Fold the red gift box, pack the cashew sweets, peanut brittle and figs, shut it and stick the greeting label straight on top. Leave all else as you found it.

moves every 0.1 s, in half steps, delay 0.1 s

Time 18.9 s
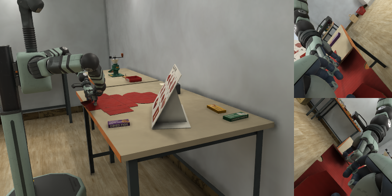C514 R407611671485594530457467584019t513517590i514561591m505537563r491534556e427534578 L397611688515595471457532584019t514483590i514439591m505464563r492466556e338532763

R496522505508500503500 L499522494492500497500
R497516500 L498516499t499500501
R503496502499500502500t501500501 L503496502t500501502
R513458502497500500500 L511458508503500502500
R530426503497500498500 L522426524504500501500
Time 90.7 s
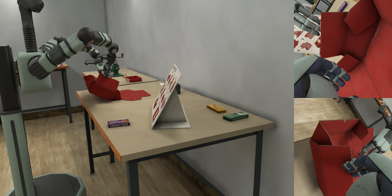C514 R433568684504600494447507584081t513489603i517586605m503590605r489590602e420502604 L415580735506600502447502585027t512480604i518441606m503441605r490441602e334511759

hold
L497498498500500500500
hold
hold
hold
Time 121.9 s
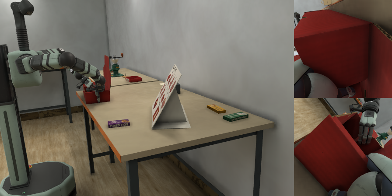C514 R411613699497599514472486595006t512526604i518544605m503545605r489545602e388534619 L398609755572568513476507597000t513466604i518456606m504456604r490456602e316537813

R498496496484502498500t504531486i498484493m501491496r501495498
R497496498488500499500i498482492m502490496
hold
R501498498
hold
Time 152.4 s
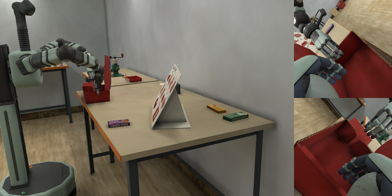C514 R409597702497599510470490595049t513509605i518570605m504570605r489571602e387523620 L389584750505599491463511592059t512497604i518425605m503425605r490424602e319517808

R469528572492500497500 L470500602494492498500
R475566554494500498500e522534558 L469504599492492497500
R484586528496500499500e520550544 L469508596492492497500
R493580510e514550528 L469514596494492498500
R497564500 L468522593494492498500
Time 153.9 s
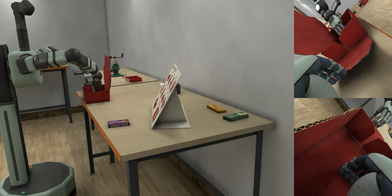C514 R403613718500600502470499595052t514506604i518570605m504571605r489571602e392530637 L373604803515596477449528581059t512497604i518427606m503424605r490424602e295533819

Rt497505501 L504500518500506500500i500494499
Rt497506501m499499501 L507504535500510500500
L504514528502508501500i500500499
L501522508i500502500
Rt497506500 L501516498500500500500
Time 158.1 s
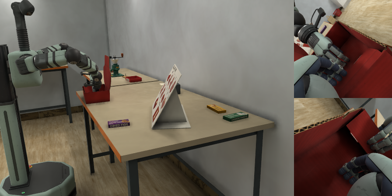C514 R403613717500600501470499595050t513508604i518570605m503571605r489571602e392530637 L392603752504599487471514595052t512493604i517430605m503428605r490429602e327527806

Rm500499500 L499524504503500502500t501492500
L499520502506500502500t501493500i500506500m500503500r500504500
L499514502508500503500t500493500i500506500m500504500r500501500
L499512504510500503500t500491499i500506500m500504500r500502500
L498510506512500504500t500490499i500506500m500504500
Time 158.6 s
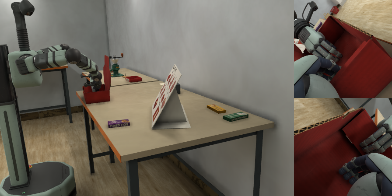C514 R402613717500600501470499595050t512508604i518570605m503571605r489571602e392530637 L391608754502600491471509595042t513487604i517434605m504431605r490434602e329528805

L499508504512500504500t500489498i500507499m500504499
L499506504512500504500t501490498i500508499m500505499r500502500
L499504504512500504500t501489498i500508499m500505499
L499502504512500504500t501490498i500508499m500504500r500502500
L499502504510500503500t501489498i500508499m500504500r500502500e508496493
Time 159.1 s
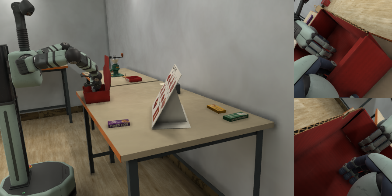C514 R403613717500600501470499595050t512508604i518570605m503571605r489571602e392530637 L391610755499600502471498596027t513478603i517441605m504437604r490436602e331525802

L499502504510500503500t501489498i500510498m500504500r500502500
Rt496508500 L499504504508500503500t501488497i500512497m500504499r500502500
Rm500499501 L498504506506500502500t501487497i500514497m500505499r500503500
L497504508506500502500t501485496m500505499
Rm501500500 Li499514497m500505499r500503499
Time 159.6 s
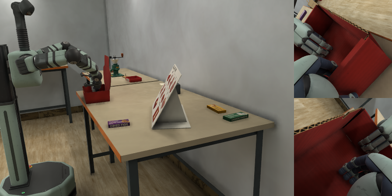C514 R403613717500600501470499595049t513509604i518570605m503570605r489571602e392530637 L391609756498600509471491595023t513475603i518441605m504439604r490439602e333524801

L497506508t501484495i499516496m500506499r500503499
Rt496507500 Lt501483494m500507498
Rm500501500 L497508510t501482493i500517495
Rt496506500
Lt502481493i499518495m500507498r500503500
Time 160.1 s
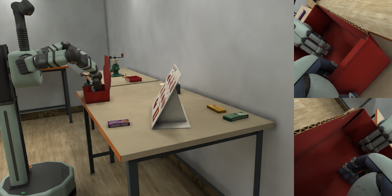C514 R403613717500600501470499595049t513509605i518570605m504570605r489571602e392530637 L391609756498600510471490595022t513475603i518441605m503440604r490440602e333523800

Lt502480492i499519494m500508498
Rt496505500 L497506510
Lt502478491i500520494r500504499
hold
Rt496505500m499500500
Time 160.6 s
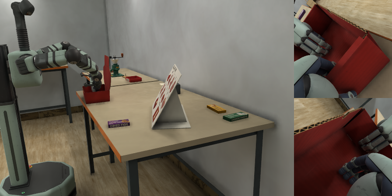C514 R403613717500600501470499595049t513509605i518570605m504571605r489571602e392530637 L391610757497599510471490595016t513472603i518444604m503443604r489443601e333523801

Lt502478490i498519493m500508497r500503500
L498504503
Rt496505500
Lt503481492i500514495m501505500r500503500
Li501515495
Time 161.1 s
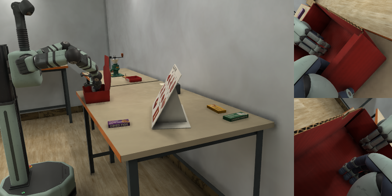C514 R402613717500600501470499595050t513508605i518570605m503570605r489571602e392530637 L390610758497599510471489595005t512467601i516450603m503449602r490446601e333523801

Lt503481492i501516494
Lt503479491i500517493m500506498r500502500
hold
Rt497506499 Lt502478490i497517493m500506498r500503499
hold
Rm501501500
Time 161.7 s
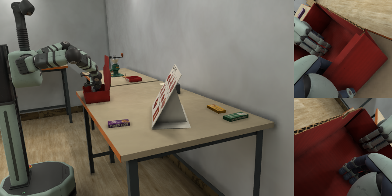C514 R403613717500600501470499595050t513508604i518570605m503570605r489571602e392530637 L390610758497599510471489595004t512468603i516451604m504450603r489450601e333523801

Rt497506500 Lt504477489
hold
hold
L502508501484500495500t503479490i503514494m500504498
Rm500500501 L502514501470500490500t503483493i503512495m500503499r500501500
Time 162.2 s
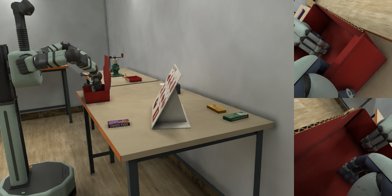C514 R403613717500600502470499595050t513508604i518570605m504571605r489571602e392530637 L390610757497600509471491595004t512468603i514452604m504451603r489450601e333523801

Rt497506501 L500518503467500491500t502485494i502510496m500502499r500500501
L500522500469500492500t501487496i500509497m500501500
L500526500475500494500t501489497
L498528499481500496500t501490497i499508497r500502499
Rm500502500 L500524497488500499500i499507498m500501500
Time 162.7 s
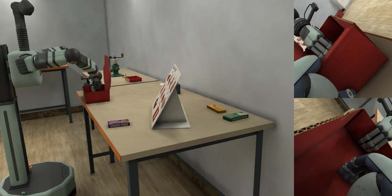C514 R402613718500600501470499595050t513507605i518570605m504570606r489571602e392530637 L390612758506598482472519594005t512469603i518453604m504451604r489450602e326532808

Rt498507500 L501524496t502488496i499505498r500501500
Rt498507500
Lt502488496m500499500
L500524497499500502500
Lr501501500
Rm499500500 Lt501491497i500503499r500501500
Rt499507499 L499528494t500497499i500501500
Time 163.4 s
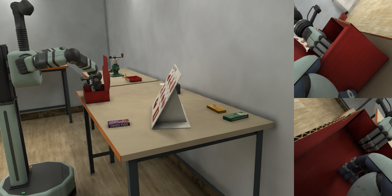C514 R402613717500600501470499595051t512508605i518570605m503571605r489571602e392530637 L391612758507598479472522593006t512470603i518453604m504450604r490451602e325534808

L499532494t500501500i500499500r500499500
L498534496
Rt500508500 L498538499t500499500i500498500m500499500r500498500
Rm500499500 Lt500499500m500498500r500498500
L497540500t500499499i500498500m500497500r500497500
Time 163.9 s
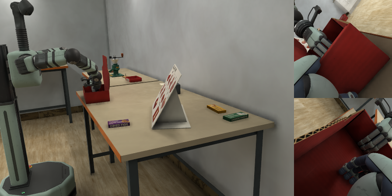C514 R402613717501600502470498595051t512508604i518570605m503572605r489571602e392531637 L391612757508597478472523593012t512475604i518451604m504449604r489449602e326535808

Rm501499500 Li500498500m500498500
L496540502
Rm501499500
Lt500497499
Rt501507501
Lt500496500
L496538502
R500518500 L496524502
R502514504 L499510502t500495499
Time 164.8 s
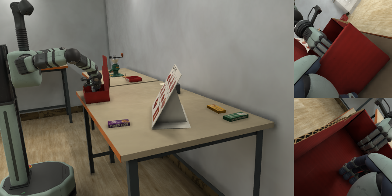C514 R402613717501600502470499595049t512508605i518570605m504570605r489571602e392530637 L391612757508597478472524593014t512475604i518449604m504447604r490447602e326535808

R514514505t501507500 L512508504
R525514506 L526508509
R532514507 L534508511
R537514507t496507500 L537508510
R537514507t495505500 L537508510
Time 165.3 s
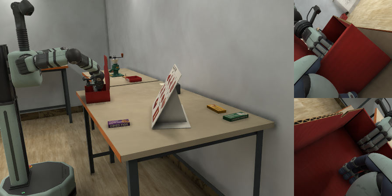C514 R407613719500600501470499595048t517510605i518570605m504570605r489571602e392531640 L395612758507597479472523593013t512474604i518449604m504447604r490447602e328535806

R535514506 L537508510
R535516506t494502499 L537510510
R532516507t493500499 L534510511
R522514504t492498500 L522510507
Rt493497500 Lt500496498
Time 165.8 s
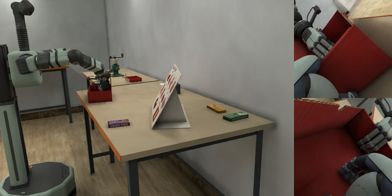C514 R416613722500600502470498595044t517514604i518570605m504570605r489571602e392533647 L404612761507597479472523593013t512474604i518449604m504447604r490447602e335537802

Rt493496500m499500500 Lr499500500
R501514496502500501500t494495500
R501500498500500500500t495495500
Rt496495500 Lt501497499
Rt499496501
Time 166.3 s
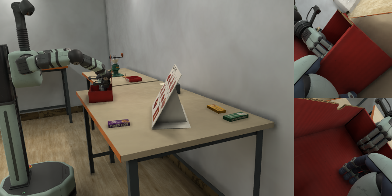C514 R417613723500600501470499595049t510509604i518570605m503570605r489571602e392533648 L405612761507597479473523593012t512473603i518449604m504447604r489447602e335537801

Rt502499501
Rt503499501 Lt501497500
R500500500500500500500 Lr501501500
Rt504499500
R498500499t503500500
hold
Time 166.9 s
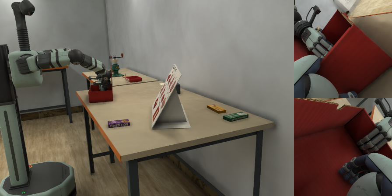C514 R417613723500600501470499595051t512507605i518570605m503570605r489571602e392532648 L405612761507597479472522593012t512473604i518449604m504447604r489447602e335537801

Rt502498499i500503500m500503500r500503500 L500508500t500499499i500499500m500499500r500499499
Rt500494499i500507500m500507500r500506500 L500502500505506504500t501504500i500493501m500495501r500492500
R500496500t499491500i500510500m500510500r500509500 L498496499512514504500t501510501i500489501m500490501r500491500
R500478497502500501500 L500490497516518505500t501515501i500486501m500488501r500486500
R499454492502502501500 L498480496516518505500t500515501i500487501m500487501r500488500
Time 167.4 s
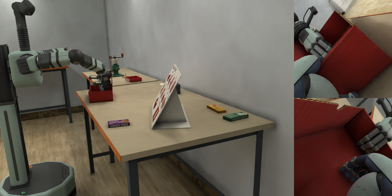C514 R417613723500600501470499595062t514502604i518577605m503577605r489577602e392532647 L405612762505598483477518596021t513477604i518443605m504443605r489442602e337535799

R497424488502512501500 L497450498509512502500t500514500i500487500m500488500r500487500
R493404482500522500500 L494422501503502502500t500512500i500488500m500488500r500489500
R488400469498524499500 L488412503502484501500t500511500i500489500m500489500r500489500
R486408452498524499500e478452432 L480416507503470502500
R481420434500526500500 L465424517503464502500
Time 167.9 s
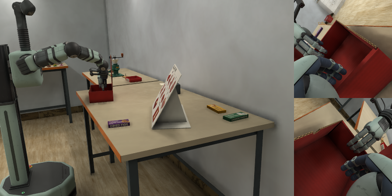C514 R416593718500600502483498599070t513498605i518581605m503581605r489581602e389519637 L404597762502600490480510598062t513498605i518423606m504423605r489423602e336522798

R479432420499526502500 L452432522503462502500t500502500
R479446410499526502500 L441442523503462502500e414476543
R476458405497526500500 L434452526505464504500e414486539
R474470401497526500500 L429460529505464504500
R475476399498526499500 L427466531505464504500
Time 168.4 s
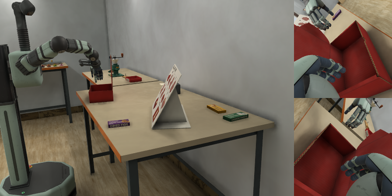C514 R410574694500600501511499599070t513498605i518581605m503581605r489581602e376511606 L389579769502600495444505583070t513502605i518420606m504420605r489419602e308513811

R474484397500524500500 L425472531505464504500
R474490397499524502500 L425474531505464504500
R474494397497526500500 L425478531505464504500
R476496405497524500500 L429482529503466502500
R484498441497514500500 L455490517502478501500
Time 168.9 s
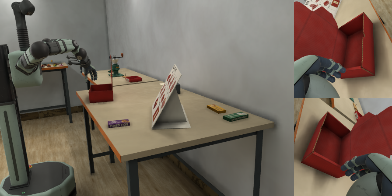C514 R405571668501600501532499595070t513498605i518581605m503581605r489581602e361519587 L371572777500600499421501561070t513502605i518420606m504420605r489419602e287517816

L485498507
R503502500 L500502503
hold
L498498499
R496490499 L495490496
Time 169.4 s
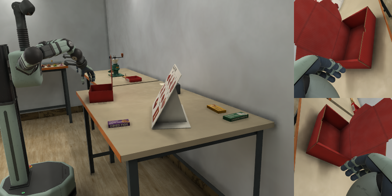C514 R403572661500600500538500592070t513498605i518581605m503581605r489581602e357523583 L365571780500600500415500553070t513502605i518420606m504420605r489419602e282521817

R496478499e504488501 L497480498e503482500
R498468499e504472501 L498468499e504468501
R500460500e502458501 L499458502e503456500
R498450499e500454503 L497450500e501454498
R497450500e500456503 L498450499e503456500
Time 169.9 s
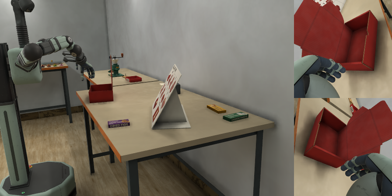C514 R403565661500600500538500593070t513498605i518581605m503581605r489581602e357517583 L365564780500600500416500554070t513502605i518420606m504420605r489419602e282515817

R497456500e502458501 L498456499e503458500
R498460499e502458501 L497460500e503458500
R498458499e502458501 L497458500e503458500
R497458500e502458501 L497458500e503458500
R497458500e502458501 L498460499e503458500
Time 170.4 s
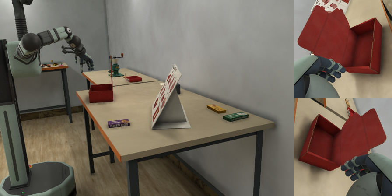C514 R403552661500600500538500593070t513498605i518581605m503581605r489581602e357506583 L365552780500600500416500554070t513502605i518420606m504420605r489419602e282503817

R498460499e500458500 L498460499e503458500
R498460499e500460500 L498460499e503458500
R498460499e502460501 L497458500e503458500
R497458500e502458501 L497458500e503458500
R497458500e502458501 L498460499e503458500
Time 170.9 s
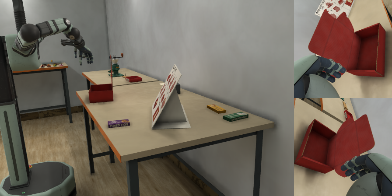C514 R403541661500600500538500593070t513498605i518581605m503581605r489581602e357495583 L365541780500600500416500554070t513502605i518420606m504420605r489419602e282492817

R497460500e500460500 L498462499e503460500
R498468499e500464500 L496466499e502464501
R498480499e501472498 L496478499e502470501
Le503484500
hold
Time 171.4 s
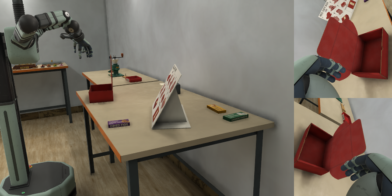C514 R403532661500600500538500593070t513498605i518581605m503581605r489581602e357484583 L365532780500600500416500553070t513502605i518420606m504420605r489419602e281481817

R498498499
hold
hold
hold
B500498500
B501494500
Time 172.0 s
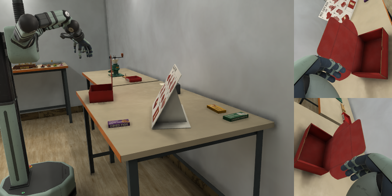C514 R403532661500600500538500593070t513498605i518581605m503581605r489581602e357484583 L365532780500600500416500554070t513502605i518420606m504420605r489419602e281482817

B501490500
B501487500
R499500494 B501484500
B502480500
B502476500
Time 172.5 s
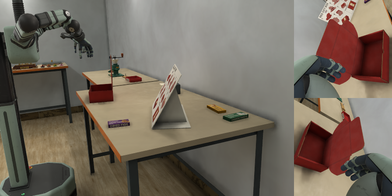C514 R405532655500600500538500593070t513498605i518581605m503581605r489581602e360484575 L368532774500600500416500554070t513502605i518420606m504420605r489419602e285482809

L500498497 B502472500
B502469500
B503466500
B503463500
B503460500
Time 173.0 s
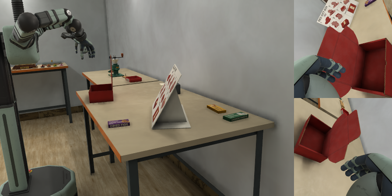C514 R411532641500600500538500593070t513498605i518581605m503581605r489581602e365484563 L373532760500600500416500554070t513502605i518420606m504420605r489419602e290482797

B503457500
B504454499
B504452499
B504449500
B504446500
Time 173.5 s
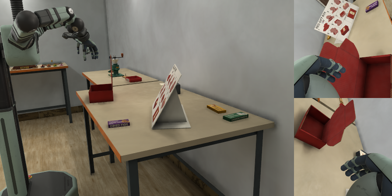C514 R420532619500600500538500592070t513498605i518581605m503581605r489581602e374484540 L382532737500600500416500554070t513502605i518420606m504420605r489419602e299482774

B504444500
B505442500
B505440500
B505438500
B505436500
